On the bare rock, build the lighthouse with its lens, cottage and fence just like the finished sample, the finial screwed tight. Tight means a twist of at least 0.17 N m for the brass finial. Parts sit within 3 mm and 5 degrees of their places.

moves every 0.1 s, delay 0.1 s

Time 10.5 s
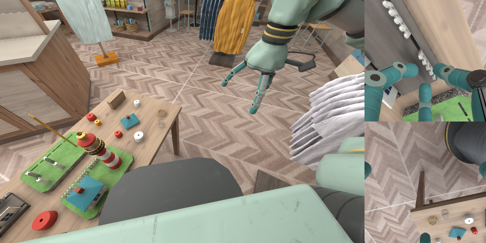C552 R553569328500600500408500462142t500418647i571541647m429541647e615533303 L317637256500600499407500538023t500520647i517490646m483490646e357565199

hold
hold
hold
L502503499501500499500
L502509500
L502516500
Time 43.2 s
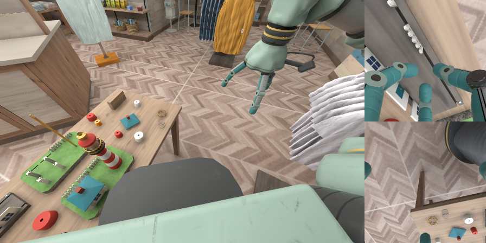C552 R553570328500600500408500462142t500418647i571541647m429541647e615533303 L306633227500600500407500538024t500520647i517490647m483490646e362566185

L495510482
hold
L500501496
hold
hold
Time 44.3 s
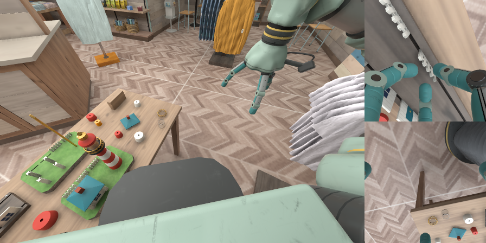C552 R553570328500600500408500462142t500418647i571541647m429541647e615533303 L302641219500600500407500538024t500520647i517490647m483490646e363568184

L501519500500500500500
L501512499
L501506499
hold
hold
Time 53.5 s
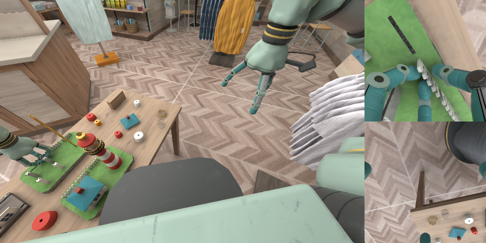C552 R553569328500600500408500462142t500418647i571541647m429541647e615533302 L334645303496600499408497539016t500519646i512492645m488492646e354556242

L501497500m496499501
L501491500i501500500
L501483499m497499501
L500472496m499499500
L498465491
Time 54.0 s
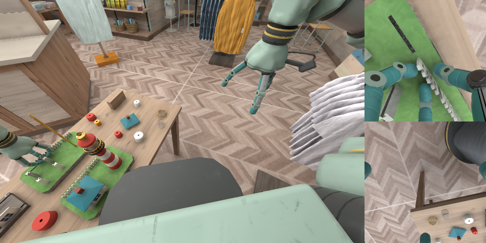C552 R553569328500600500408500462142t500418647i571541647m429541647e615533302 L334644303496600499408497539024t500520647i517490646m482490647e354556241

L493465476m501500500
L486471459500500499500
L481479444
L478485435
L477490432
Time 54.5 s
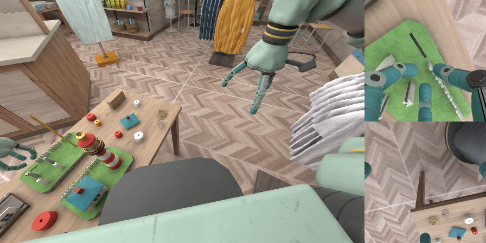C552 R553569327500600500408500462142t500418647i571541647m429541647e615533302 L330633293496600500408497539024t500520647i517490646m482490647e353554228

L476492431500500499500
L476494431
L476495430500499499500
L476497430
L476498430
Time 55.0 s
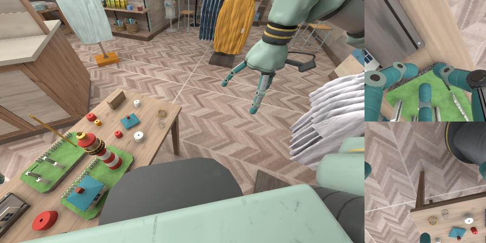C552 R553569328500600500408500462142t500418647i571541647m429541647e615533303 L320630268498600500408498538024t500520647i517490646m483490647e354561206

L476499430
L476499430
L476500430500500499500
L476501430e512502472
L476502430e511503476
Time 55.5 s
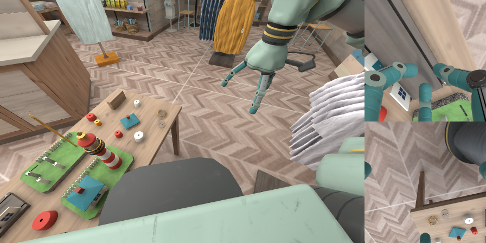C552 R553569328500600500408500462142t500418647i571541647m429541647e615533303 L311630242498600500407498538024t500520647i517490646m483490647e359564190

L476503430e508502481
L476505432e506502486
L477507434500500500500e506502490
L480509440e501503496
L483511447500499499500e501503501
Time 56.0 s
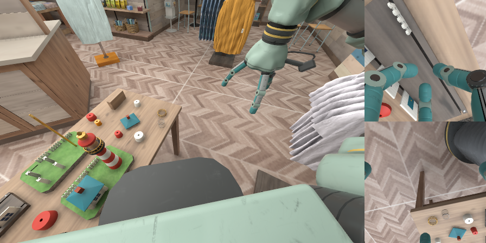C552 R553569328500600500408500462142t500418647i571541647m429541647e615533303 L301632217500600501408499538024t500520647i517490646m483490647e363565183

L487512460e497506506
L491512472
L495509484
hold
hold
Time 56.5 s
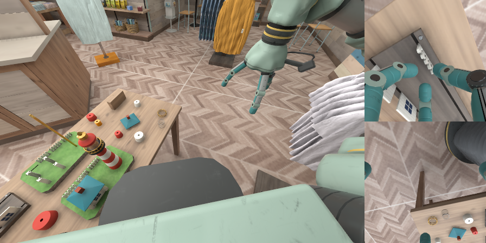C552 R553569328500600500408500462142t500418647i571541647m429541647e615533303 L296637201501600501407501537024t500520647i517490646m483490647e363567184

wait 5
L501498500
hold
hold
L501503500
L501509500499501501500
L501516500
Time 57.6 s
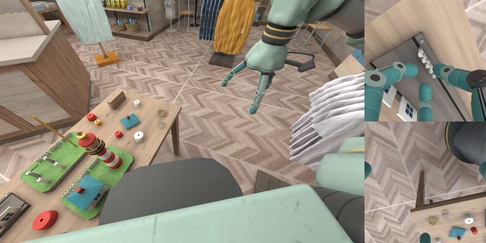C552 R553570328500600500408500462142t500418647i571541647m429541647e615533303 L295638201501600501407500537024t500520647i517490646m483490647e362567184

L501521500
L501521499
L500519500
L501512500
hold
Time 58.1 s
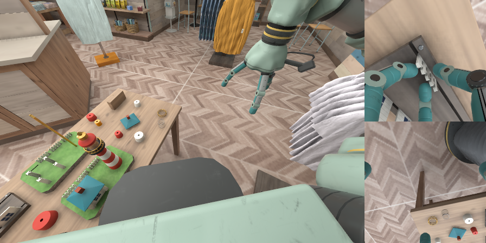C552 R553570328500600500408500462142t500418647i571541647m429541647e615533303 L295646201500600500407500538024t500520647i517490646m483490647e362571186

hold
L501499499
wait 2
Lt500496500i497502500m504502500
Lt500495500i496502500
Lt500495500i496502500m505503500
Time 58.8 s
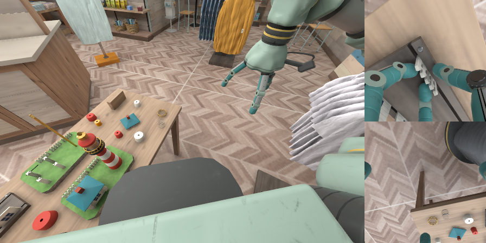C552 R553570328500600500408500462142t500418647i571541647m429541647e614533303 L295647201500600500408500538023t500519647i517490646m483490647e362572186

Lt500495500i496503500m505503500
Lt500495500i496503500m504503500
Lt500495500i496503500m505503500
Lt500495500i496502500m505503500
Lt500500499i495503500m501500500
